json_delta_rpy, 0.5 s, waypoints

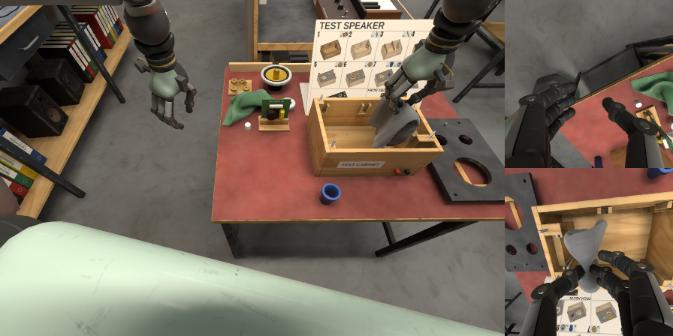R 651 -265 1007, 2 -8 -100, -24 97 -8, 5, tips 0 -15 144, 23 22 146, 0 8 147, -23 18 146. L 511 308 970, 0 1 -100, 94 -35 -1, 40, tips 0 30 145, 23 -28 146, 0 -28 146, -23 -28 147. Base. Camera 123 16 1403, 52 12 -85, 23 -97 0

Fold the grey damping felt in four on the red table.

{"right": {"position": {"x": -2.3, "y": 9.7, "z": -40.0}, "rotation": {"roll": -8.4, "pitch": -1.7, "yaw": 0.1}, "grip": 0.00, "thumb": {"thumb_x": 0.0, "thumb_y": 5.8, "thumb_z": -2.1}, "index": {"index_x": 0.0, "index_y": -0.7, "index_z": -0.1}, "middle": {"middle_x": 0.0, "middle_y": -5.1, "middle_z": -1.9}, "ring": {"ring_x": 0.0, "ring_y": -0.4, "ring_z": 0.3}}, "left": {"position": {"x": 0.0, "y": 0.7, "z": -0.2}, "rotation": {"roll": 0.1, "pitch": 0.0, "yaw": 0.3}, "thumb": {"thumb_x": 0.0, "thumb_y": 0.3, "thumb_z": 0.0}, "index": {"index_x": 0.0, "index_y": -0.3, "index_z": -0.2}, "middle": {"middle_x": 0.0, "middle_y": 0.4, "middle_z": -0.1}, "ring": {"ring_x": 0.0, "ring_y": -0.3, "ring_z": -0.1}}, "base": {"forward": 0.1, "left": 0.5, "turn_left": 0.0}}
